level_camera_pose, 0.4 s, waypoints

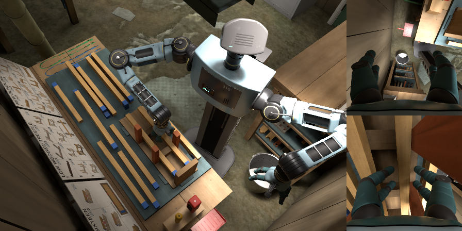R 15 1310 634, 5 100 5, 78 -7 62, 38, tips 19 -27 131, 19 27 131, -19 27 131, -19 -27 131. L 410 1042 301, 0 100 0, -75 0 66, 112, tips 19 66 131, 19 -66 131, -19 -66 131, -19 66 131. Base. Camera 1414, 4 87 50, 100 -5 0
R504828408505600505578493562038t500500500i500500500m500500500r500500500 L603761325500600500425500566112t500500500i500500500m500500500r500500500 B500500500

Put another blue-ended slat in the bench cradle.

R501801409500600501578499562039t500499500i500501500r500499500
